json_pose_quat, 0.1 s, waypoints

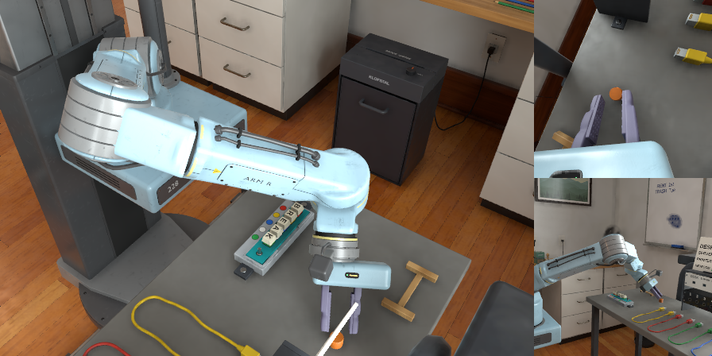R 646 -207 851, 36 -62 -69, -87 -50 0, 27. Camera 819 -597 1529, -42 59 -69, 81 58 0
{"arm": {"position": [0.646, -0.207, 0.851], "rotation": [0.194, 0.797, -0.460, 0.339], "gripper": 0.027}}

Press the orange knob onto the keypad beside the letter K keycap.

{"arm": {"position": [0.651, -0.214, 0.841], "rotation": [0.193, 0.796, -0.462, 0.339]}}
